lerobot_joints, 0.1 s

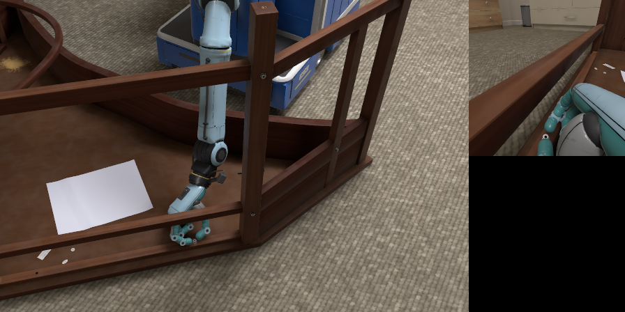R joints -25 100 36 19 36 -26 28, 974 314 40, 29 47 -83, 85 -52 0, 5, tips 20 39 128, 21 70 130, 8 53 75, -12 51 67, -26 49 61. Camera 1666 823 1287, -60 -34 -72, -51 86 2
{"j1.pos": -25.2, "j2.pos": 99.9, "j3.pos": 35.6, "j4.pos": 19.4, "j5.pos": 36.1, "j6.pos": -26.2, "j7.pos": 28.4, "grip.pos": 5, "thumb_x.pos": 20.0, "thumb_y.pos": 38.6, "thumb_z.pos": 128.2, "index_x.pos": 21.5, "index_y.pos": 69.7, "index_z.pos": 129.9, "middle_x.pos": 7.7, "middle_y.pos": 53.4, "middle_z.pos": 74.8, "ring_x.pos": -11.6, "ring_y.pos": 50.8, "ring_z.pos": 66.9, "little_x.pos": -26.0, "little_y.pos": 49.3, "little_z.pos": 60.8}

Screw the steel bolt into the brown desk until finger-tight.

{"j1.pos": -21.2, "j2.pos": 100.2, "j3.pos": 40.7, "j4.pos": 11.1, "j5.pos": 7.2, "j6.pos": -20.8, "j7.pos": 44.0, "grip.pos": 3, "thumb_x.pos": 21.0, "thumb_y.pos": 40.0, "thumb_z.pos": 128.2, "index_x.pos": 21.5, "index_y.pos": 71.2, "index_z.pos": 129.8, "middle_x.pos": 7.7, "middle_y.pos": 51.4, "middle_z.pos": 83.8, "ring_x.pos": -11.6, "ring_y.pos": 48.8, "ring_z.pos": 73.9, "little_x.pos": -25.0, "little_y.pos": 47.3, "little_z.pos": 66.8}
